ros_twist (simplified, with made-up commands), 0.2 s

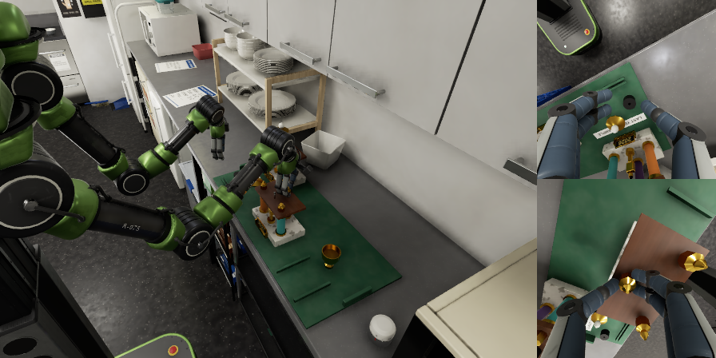R 677 1 1159, 0 0 -100, -86 -50 0, 15, tips 0 -17 145, 12 15 147, -12 14 147. L 567 342 1142, 0 0 -100, 55 84 0, 39, tips 0 28 145, 12 -28 147, -12 -28 146. Base. Camera 241 -701 1856, 36 70 -62, 89 -46 -1

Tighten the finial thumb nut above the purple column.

right_twist: {linear: {x: 0.001, y: 0.000, z: -0.002}, angular: {x: 0.00, y: 0.00, z: 0.01}}
right_gripper: {position: 0.000}
right_thumb: {thumb_x: 0.000, thumb_y: 0.000, thumb_z: 0.001}
right_index: {index_x: 0.000, index_y: 0.000, index_z: -0.003}
right_middle: {middle_x: 0.000, middle_y: 0.003, middle_z: 0.002}
left_twist: {linear: {x: 0.000, y: 0.000, z: 0.000}, angular: {x: 0.00, y: 0.00, z: 0.00}}
left_gripper: {position: 0.039}
left_thumb: {thumb_x: 0.000, thumb_y: 0.000, thumb_z: 0.000}
left_index: {index_x: 0.000, index_y: 0.000, index_z: 0.000}
left_middle: {middle_x: 0.000, middle_y: 0.000, middle_z: 0.000}
cmd_vel: {linear: {x: 0.000, y: 0.000}, angular: {z: 0.00}}
